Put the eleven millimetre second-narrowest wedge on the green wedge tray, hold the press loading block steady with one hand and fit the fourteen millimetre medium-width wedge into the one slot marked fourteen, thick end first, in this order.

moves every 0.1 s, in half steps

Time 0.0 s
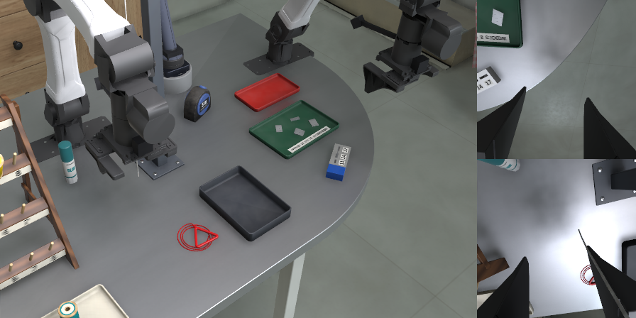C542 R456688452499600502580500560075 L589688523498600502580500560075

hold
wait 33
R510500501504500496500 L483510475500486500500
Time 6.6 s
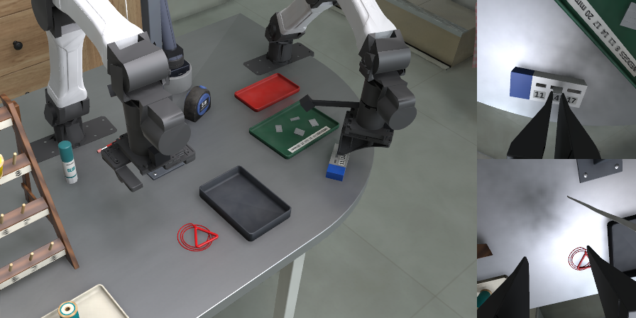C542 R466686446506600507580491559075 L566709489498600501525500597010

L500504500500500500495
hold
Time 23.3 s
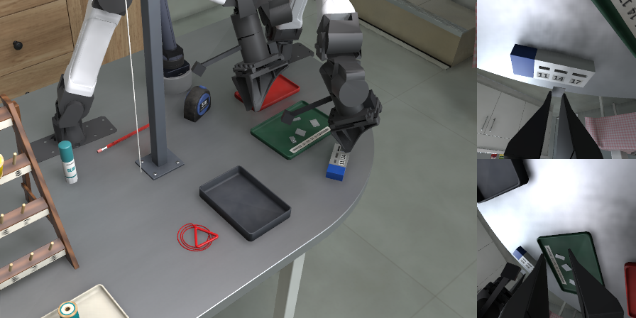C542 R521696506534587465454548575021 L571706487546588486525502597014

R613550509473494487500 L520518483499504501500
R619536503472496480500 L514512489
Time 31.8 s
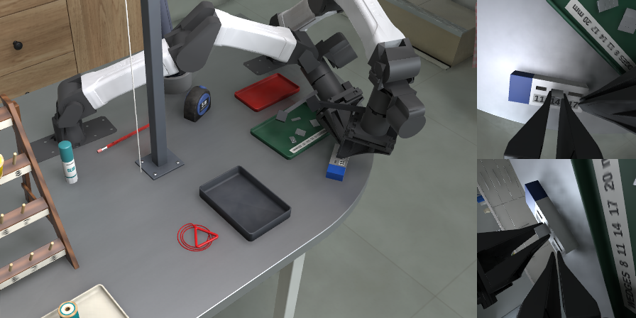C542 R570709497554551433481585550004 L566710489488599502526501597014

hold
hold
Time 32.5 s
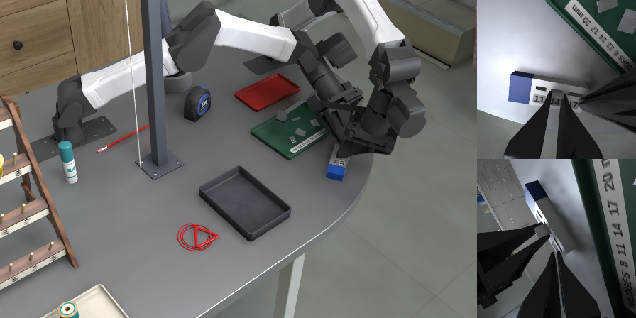C542 R570709497554551433481585550004 L566710489487599503526501597014

hold
L501502499500500500504
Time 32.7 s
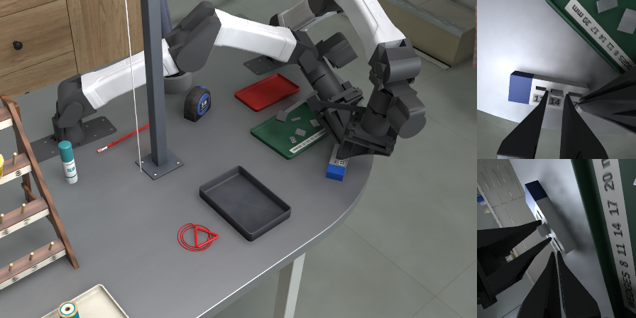C542 R570709497554551433481585550004 L566710489487599503526501597022

L501504499501500499500
R489562500 L503504500
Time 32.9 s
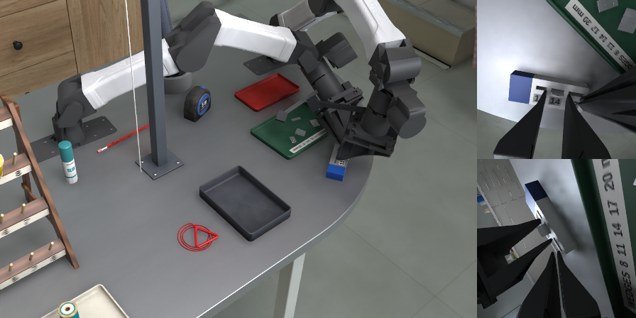C542 R570709497554551433481585550004 L566710489488599503526500596026

R494540500506498508500 L504488501
R499510499501500501500 L500468500500500497500
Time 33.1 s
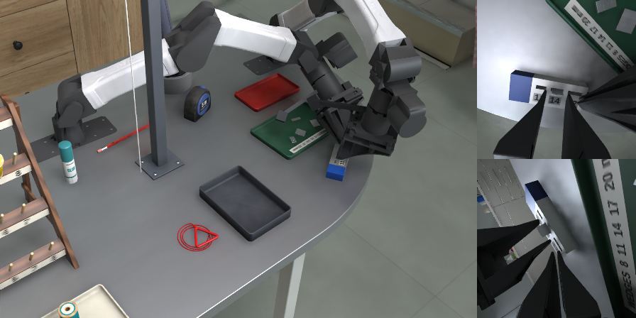C542 R570709497554551433482585549004 L566709489488599503526500597026

R497490497500500500500 L493446496497500492500
R490476493501500501525 L489430492493498484500
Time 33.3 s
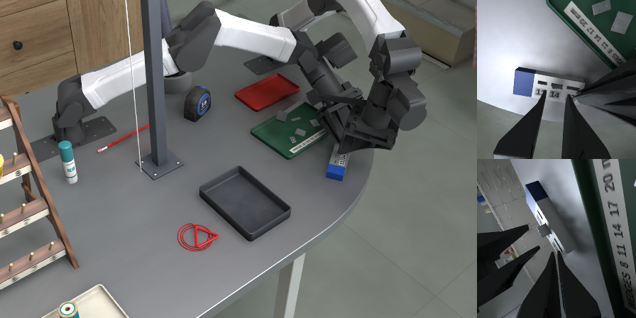C542 R570708496554550433481585549004 L565704489491600503526500597026

R469462489 L479414484489500477500
R445456490503500497500 L470408479484500473500
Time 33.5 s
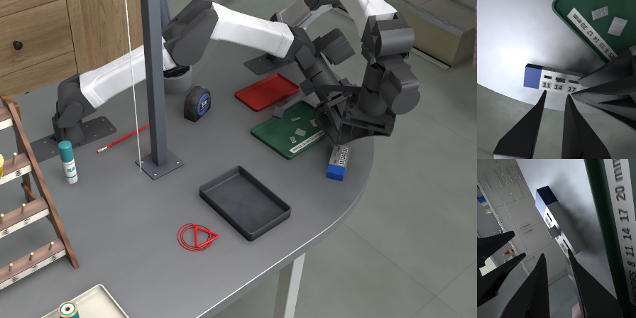C542 R566704495554551433481585549029 L563696487499600499526502597026

R425466487 L476432484489500480500
R422474482 L489464494
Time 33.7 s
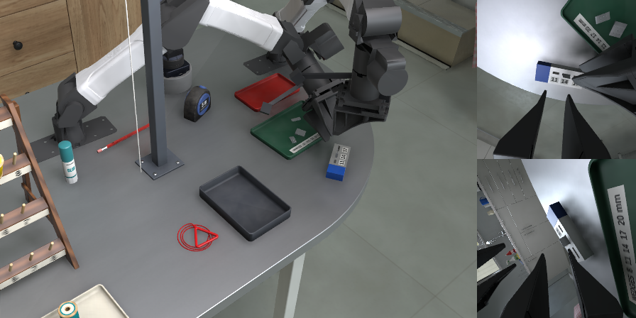C542 R561702495554550433482585549029 L561690485504600495526504596026

R445486487
R473496493
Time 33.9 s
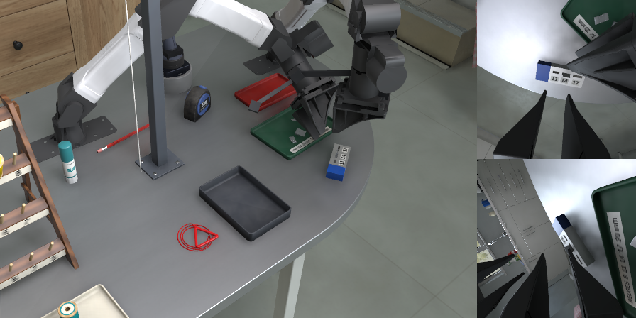C542 R554700493554551433482585549029 L560689485505600495526504596026

hold
R497498503
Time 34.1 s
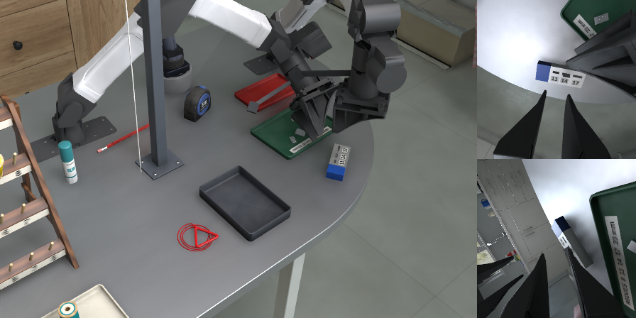C542 R553701493554551433481585549029 L560689485505600495526504596026

hold
hold
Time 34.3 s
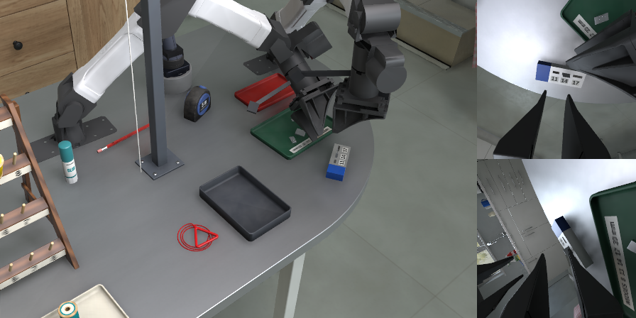C542 R553701493554551433481585549029 L560689485505600495526504596026

hold
hold
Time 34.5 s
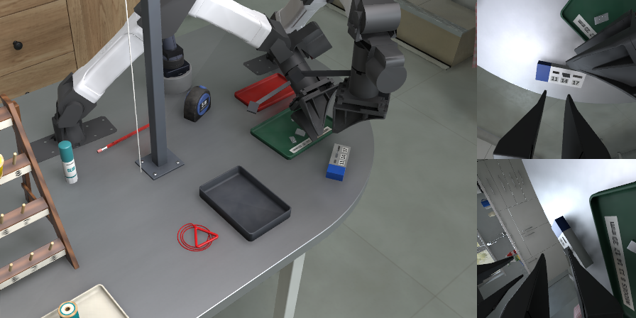C542 R553701493554551433481585549029 L560689485505600495526504596026

hold
hold
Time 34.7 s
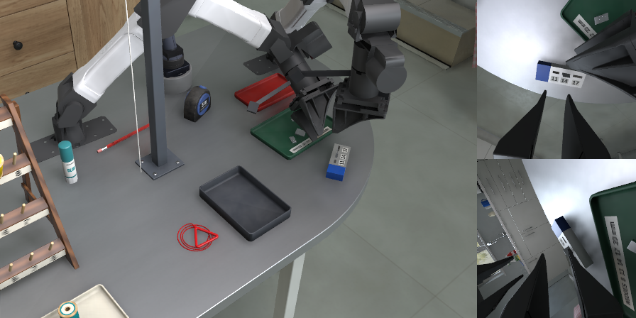C542 R553701493554551433481585549029 L560689485505600495526504596026

hold
hold
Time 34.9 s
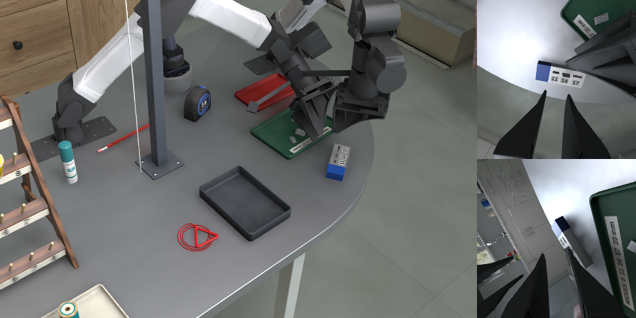C542 R553701493554551433481585549029 L560689485505600495526504596026

done
